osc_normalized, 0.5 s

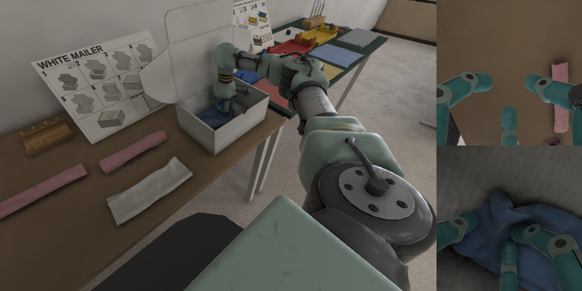R 566 -515 19, 5 0 -100, -3 100 0, 29, tips 0 -45 146, 10 6 147, -10 5 147. L 495 312 200, 17 10 -98, 92 33 20, 40, tips 0 28 147, 25 -14 146, -25 -14 147. Base. Head -42 48. Camera 84 -53 538, 49 -45 -75, -67 -74 0

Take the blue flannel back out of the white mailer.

[0.000, 0.001, 0.002, 0.000, 0.000, 0.000, 0.74, 0.000, 0.115, 0.018, 0.000, 0.000, 0.000, 0.000, 0.000, 0.000, 0.000, 0.000, 0.000, 0.000, 0.000, 0.000, 0.43, 0.000, 0.000, 0.000, 0.000, 0.000, 0.000, 0.000, 0.000, 0.000, 0.000, 0.000, 0.000, 0.000, 0.000]
